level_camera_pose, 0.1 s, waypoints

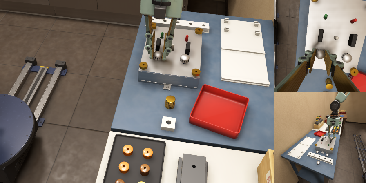R 78 696 809, 0 100 0, 99 0 -17, 29. Camera 782, 1 74 67, 100 -1 0
R520674452500600500599500483029

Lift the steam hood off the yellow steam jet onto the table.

R520666452500600500599500483000
